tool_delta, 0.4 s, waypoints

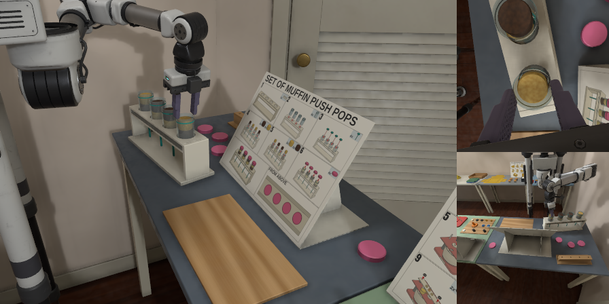R -115 362 960, -12 98 17, 82 0 57, 41. Base. Camera 550, 0 45 89, 100 0 0

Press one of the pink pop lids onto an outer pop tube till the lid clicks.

R500500500501500500513 B500500500
